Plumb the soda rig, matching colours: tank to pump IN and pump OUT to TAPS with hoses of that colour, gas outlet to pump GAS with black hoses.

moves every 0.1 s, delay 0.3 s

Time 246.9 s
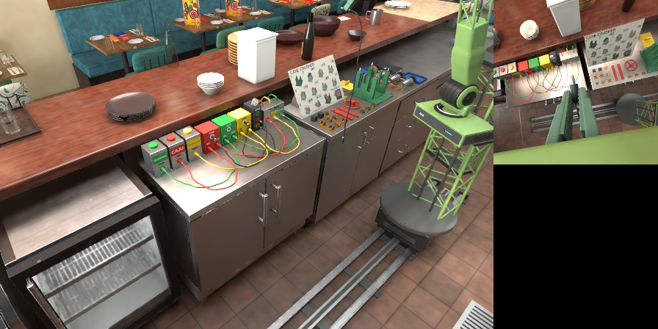C538 R606593630466585540576500565011e738533641

hold
hold
hold
hold
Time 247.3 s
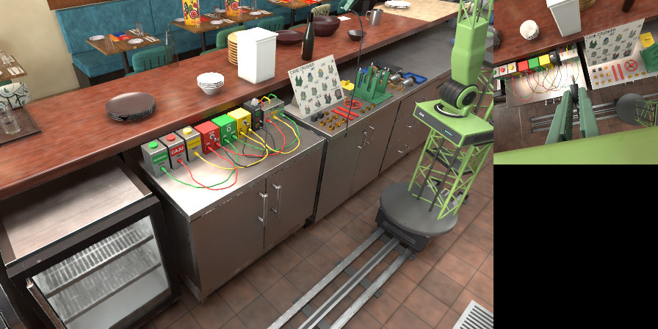C538 R606593630466585540576500565011e738533641

hold
hold
hold
hold
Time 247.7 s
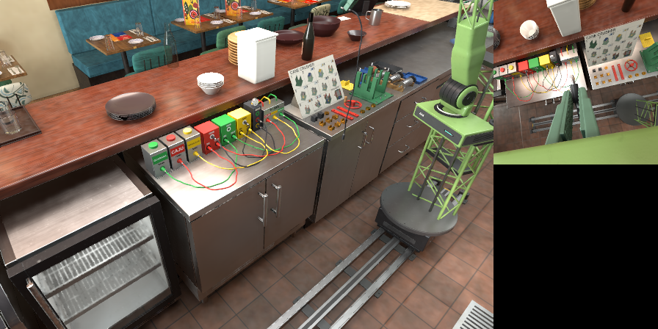C538 R606593630466585540576500565011e738533641

hold
hold
hold
hold
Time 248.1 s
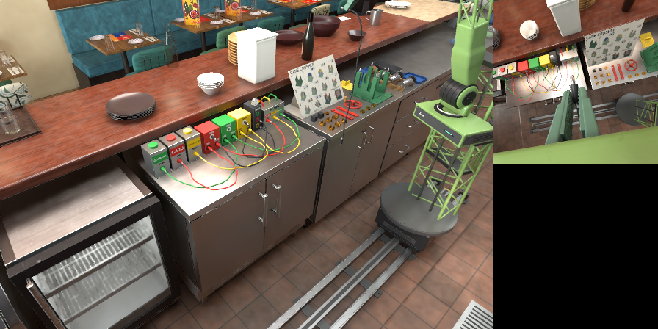C538 R606593630466585540576500565011e738533641

hold
hold
hold
hold
